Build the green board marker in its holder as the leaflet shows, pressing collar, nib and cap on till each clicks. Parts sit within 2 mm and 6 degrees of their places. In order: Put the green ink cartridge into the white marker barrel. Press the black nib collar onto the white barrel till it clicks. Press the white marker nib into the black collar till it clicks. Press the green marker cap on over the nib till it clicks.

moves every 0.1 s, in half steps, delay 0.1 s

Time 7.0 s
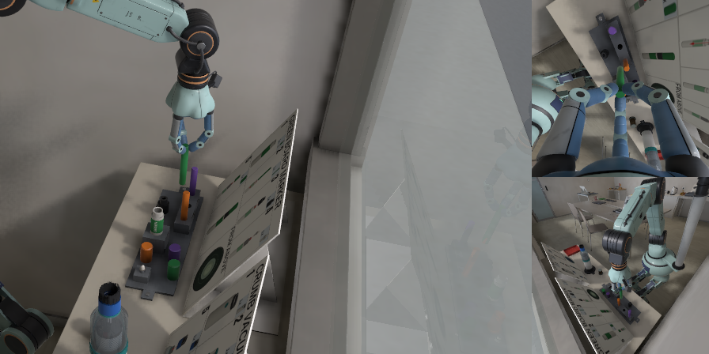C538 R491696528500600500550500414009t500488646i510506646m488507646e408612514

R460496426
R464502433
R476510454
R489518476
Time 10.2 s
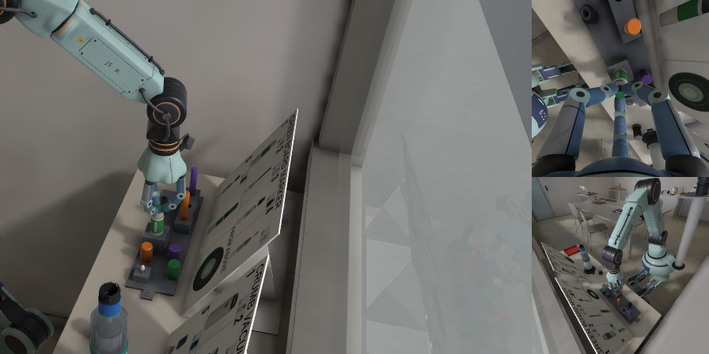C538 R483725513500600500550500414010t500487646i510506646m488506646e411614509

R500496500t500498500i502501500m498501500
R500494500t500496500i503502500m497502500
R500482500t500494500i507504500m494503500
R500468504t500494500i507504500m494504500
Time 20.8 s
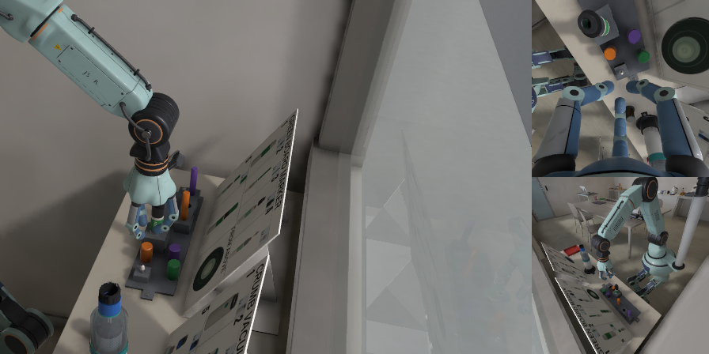C538 R480725488500600500550500414022t500481646i516509646m483509647e410615501

R499564498
R500542500
R498520501
R498506501
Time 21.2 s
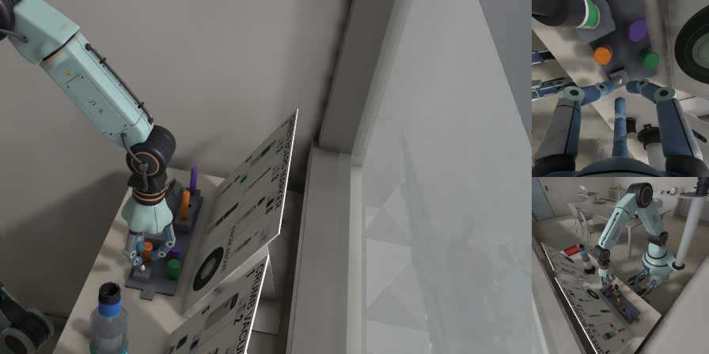C538 R480737488500600500550500414022t500481646i516509646m483509647e414618500

hold
hold
R500516500
R500530500
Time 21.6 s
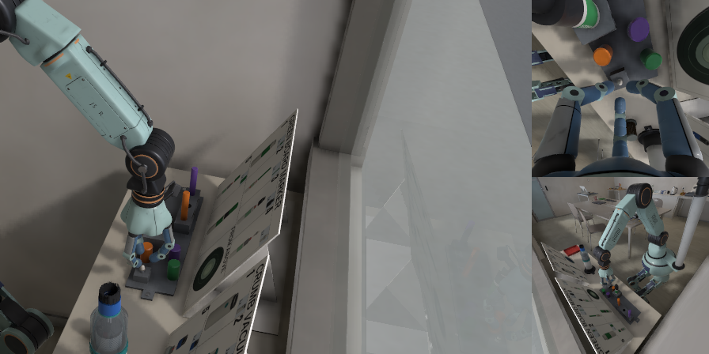C538 R480738488500600500550500414022t500481646i516509646m483509647e415619500

R500532500
R498528501
R498516501
hold
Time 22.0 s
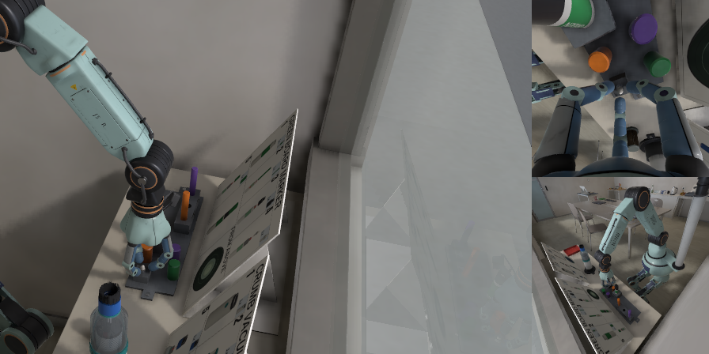C538 R479744488500600500550500414022t500481646i516509646m483509647e418621499

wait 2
Rt500504500i497498500m505498500
hold
Rt500504501i497498501m505498500
Rt500504500i496498500m505497499
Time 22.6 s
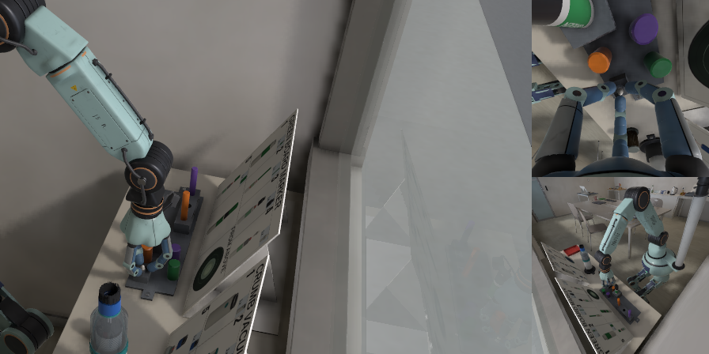C538 R479744488500600500550500414014t500485646i514508646m487507647e418621499

Rt500505500i496498500m505497500
Rt500506500i495497500
Rt500505500i496498500m504498500
Rt500499500i495497500m500500499
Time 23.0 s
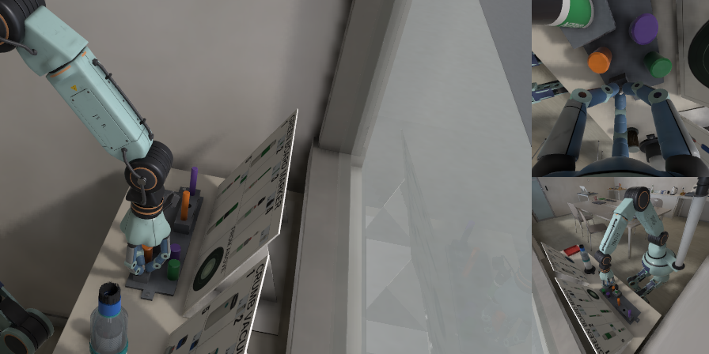C538 R479744488500600500550500414006t500489647i510506647m491506647e418621499

Rt500504498i495497497m506496497
Rt500508495i491495493m511494493
R500502500
Ri492495495
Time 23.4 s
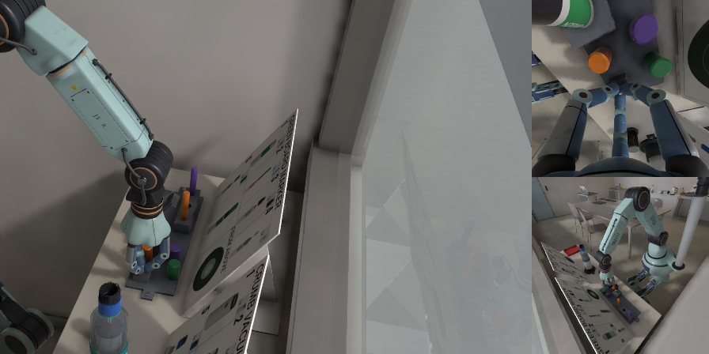C538 R479744488500600500550500414004t500490646i509505646m492505646e418621499

hold
Rm509494495
Ri491495495
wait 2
R500480500
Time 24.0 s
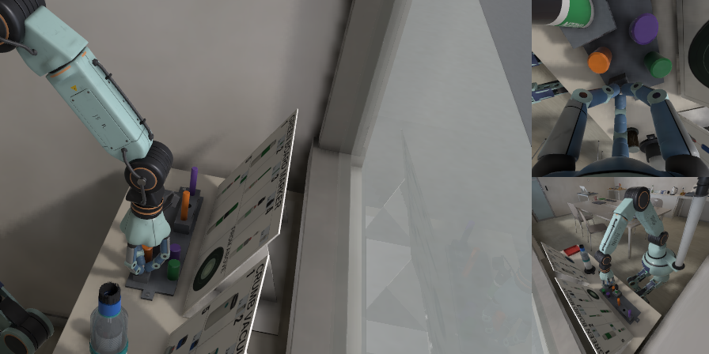C538 R479744488500600500550500414004t500490646i509505646m492505646e418621499

R500456500
R500428500
R501408502
R502400508500498500500i491494494m510494494
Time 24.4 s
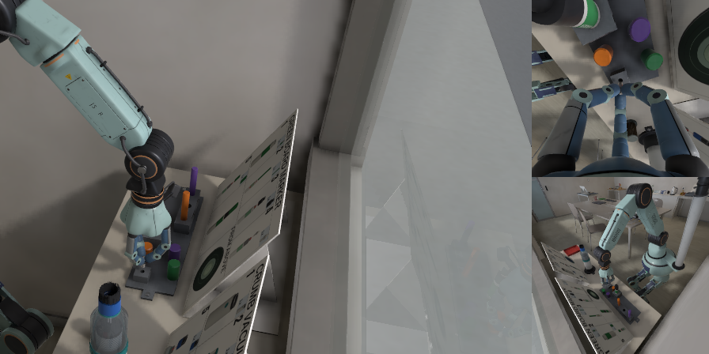C538 R479732488500600500550500414004t500490646i509505646m492505646e410615501

R504402519501496502500t500508496i489493494m512493493
R507420544501496502500t500509495i488493492m513492492
R512440569500494500500t500510495
R512470585500492500500
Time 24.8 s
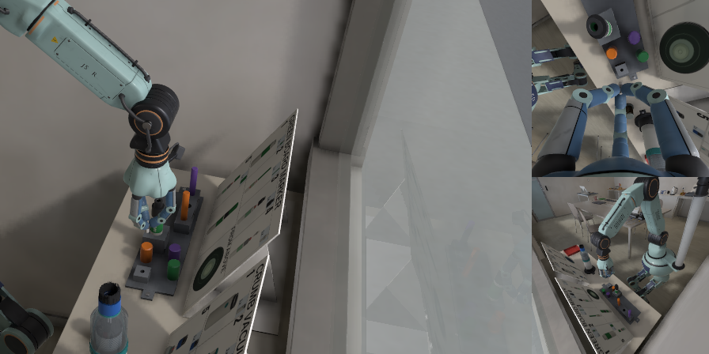C538 R481713495501600500553500415003t500490646i509505646m492504646e403610505

R513490587501492502500
R511502567501494502500t500509496i489494494m512493493
R508508542t500508496i491494495m511494494
R504506519t500507497i492495496m509495495
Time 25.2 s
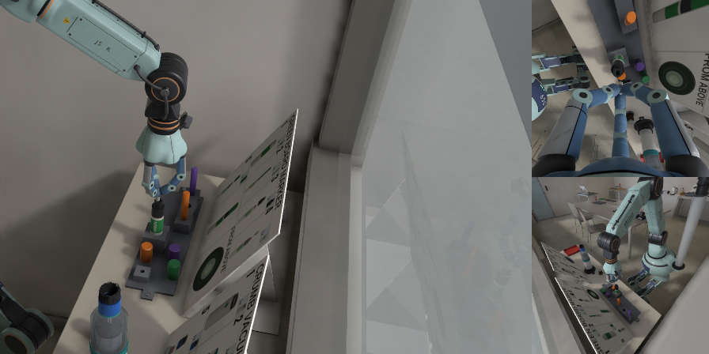C538 R483711511500600499557500418003t500490646i508505646m492504646e405611509

Ri492495495
Ri491495495
hold
R499502498
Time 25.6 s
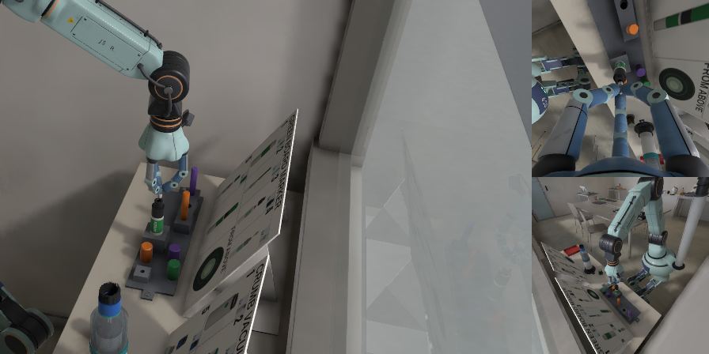C538 R484711513500600500557500418003t500490647i509505646m492505646e405611509

R497508499500498500500
R497514499
R497516499
R499514498
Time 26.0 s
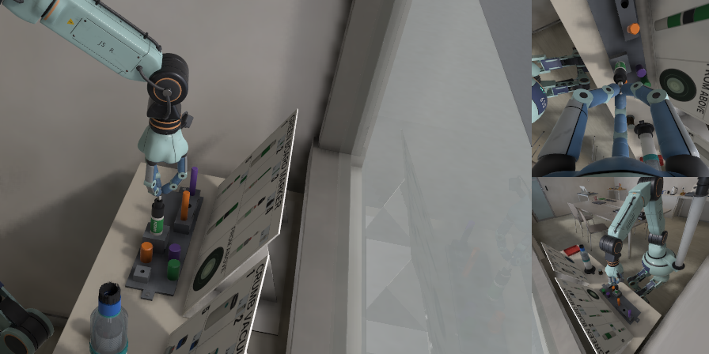C538 R483713512500600500558500418003t500490647i509505646m492505646e406611509

R500508500
hold
hold
R500500500
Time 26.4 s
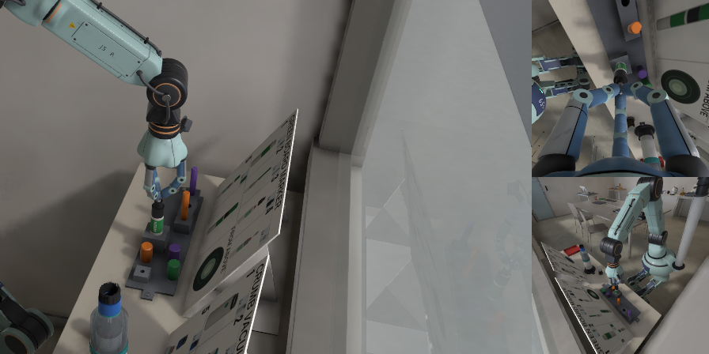C538 R483715512500600500558500418003t500490647i509505646m492505646e406611509

R500502500
R500508500
R500514500
R500516500
R500516500
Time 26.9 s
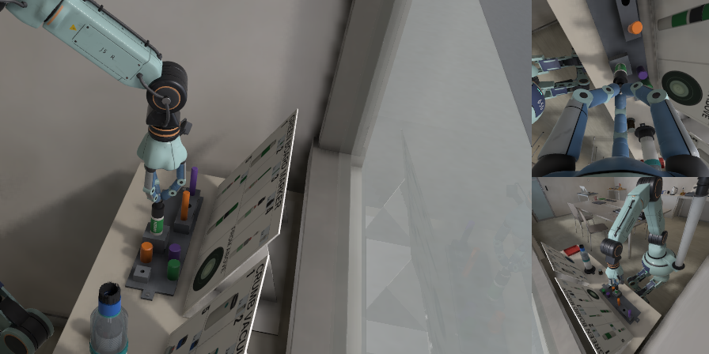C538 R483717512500600500558500418003t500490647i509505646m492505646e407612509

R500518500t500509495i490494494m510493494
R500520500i489494493m511493493
R500520500t500510494i487493492m513492491
R498518501t500506497i492496496m508495495
R498510501t500505498i494497498m506497497
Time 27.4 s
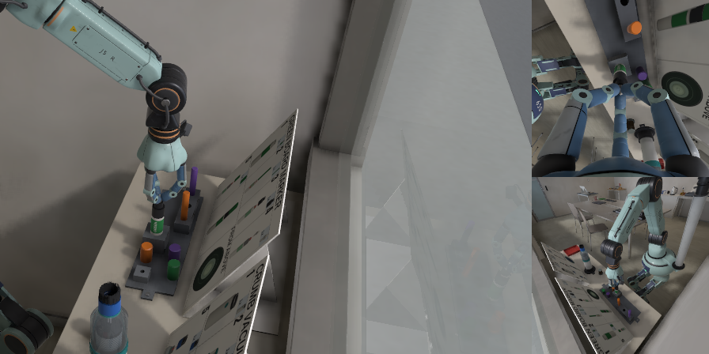C538 R483717512501600500558500418003t500490646i509505645m492504645e408612509

R498504501
R500498500
R500494500i493496496m508496496
R500492500t500507497i491495495m509495495
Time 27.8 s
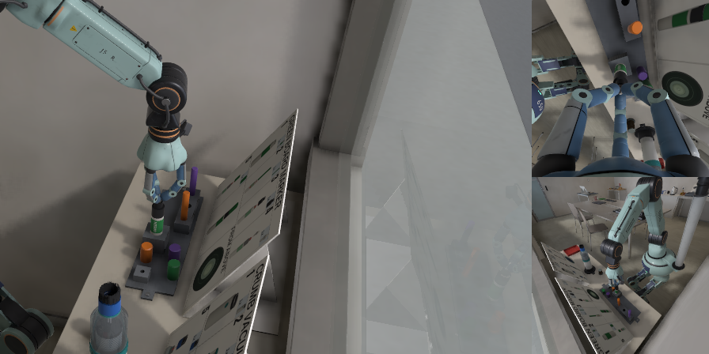C538 R483717512500600500558500418004t500490646i509505646m492505646e407612509

R500492500t500507496m510494494
R500494500i491495495
hold
Rt500507497
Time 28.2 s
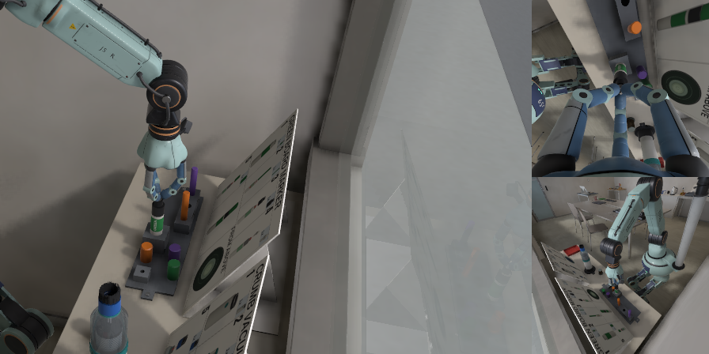C538 R483716512500600500558500418003t500490646i509505646m492504646e407612509

hold
hold
R500506500
R500512500
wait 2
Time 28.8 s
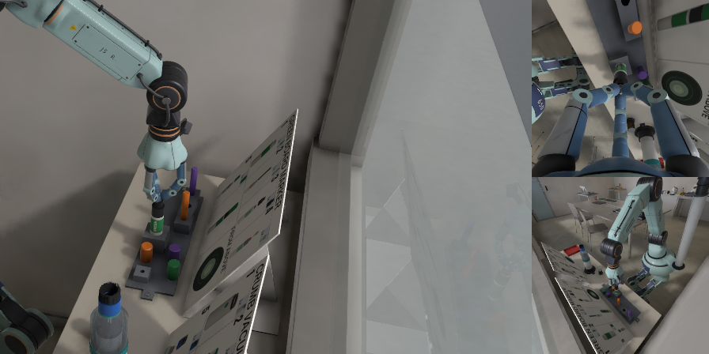C538 R483717512500600500558500418003t500490646i509505646m492504646e407612509

hold
Rt500505497i493496496m507496496
R500500500t500502499i497499499m502499499
R500498500t500499500i501501500m499501500
R500494500t500497500i503502500m497502500
R502484499t500495500i505502500m496502500
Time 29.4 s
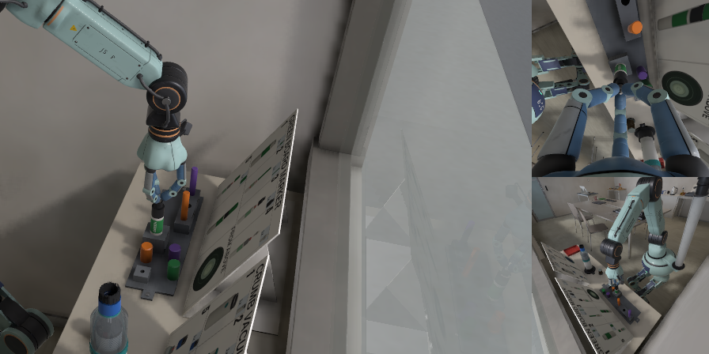C538 R483716512500600500558500418007t500489647i510506646m490506646e407612509

R503474494t500486500i512507500m488507500
R512478477500498500500i510506500
R525488456t500491500
R539500434500496500500
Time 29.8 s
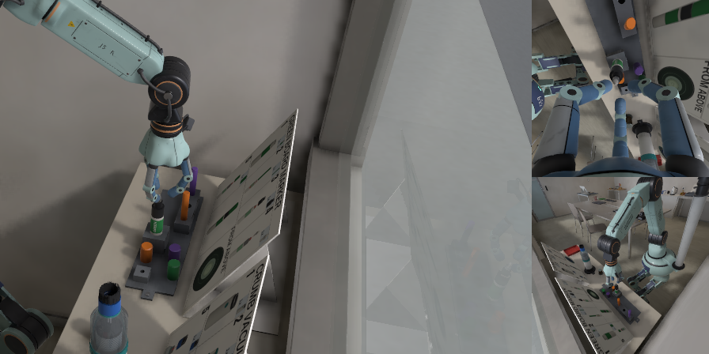C538 R486712507500600500558500419031t500476647i520512646m480511646e407612508

R544512424500496500500
R539538432500496500500
R529564449499496498500
R515578470499496498500
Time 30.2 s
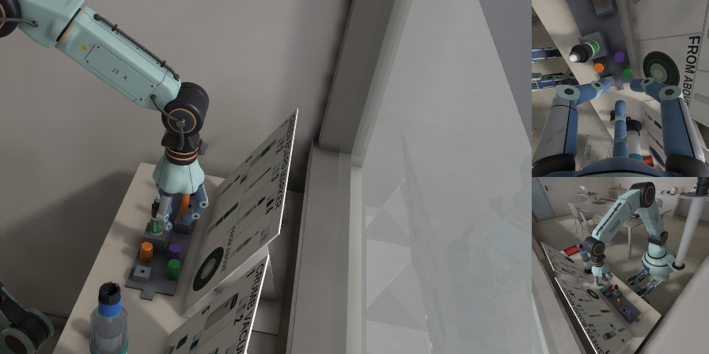C538 R494720493500600501561501421034t500475647i521512646m479512646e416619503

R508582486
R504566495
R500544500
R498522501
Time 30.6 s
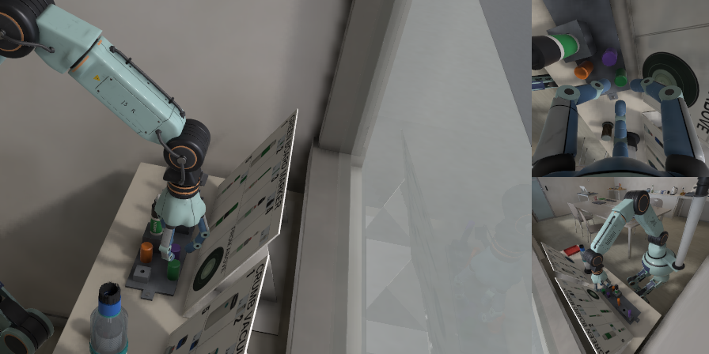C538 R495734491500600500562500421034t500475647i521512646m479512646e422625501

hold
hold
hold
R501518497
R501534497
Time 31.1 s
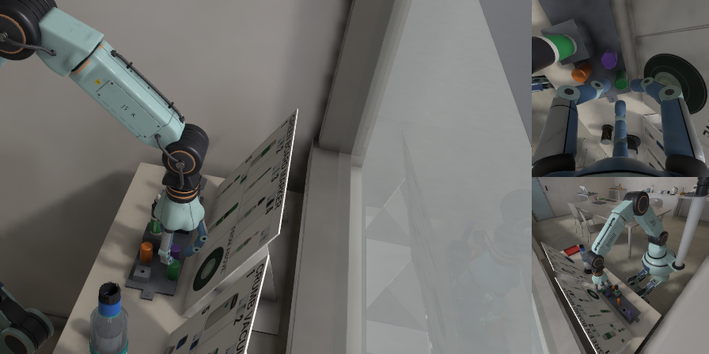C538 R495735491500600500562500421034t500475647i521512646m479512646e423625501

R501538497
R500532500
R498518501
R500506500
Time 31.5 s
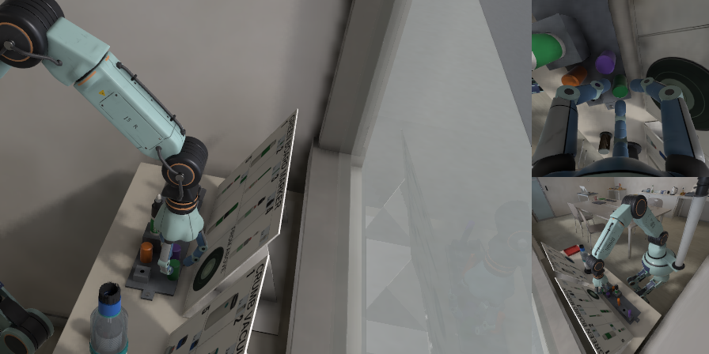C538 R495743491500600500562500421034t500475647i521512646m479512646e426628500

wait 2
Rt500505500i497498500m504498500
hold
Rt500505500m504498500
Rt500505500i497498500m504498500
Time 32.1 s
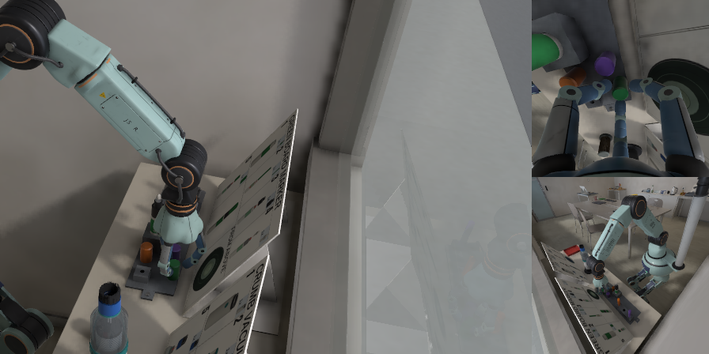C538 R495743491500600500562500421027t500479647i519511646m481511646e426628500

Rt500505500i497498500m504498500
Rt500505500i497498500m504497500
Rt500501499i499500500m501499499
Rt500508496i491495495m510494494
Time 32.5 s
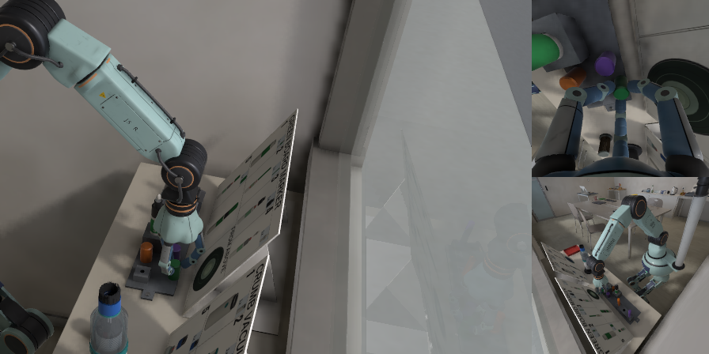C538 R495743491500600500562500421022t500482647i517510647m484510647e426628500

Rt500515492i482489489m519489488
Rt500519490i477486485m524486485
Ri478487486m523486486
Ri478488487
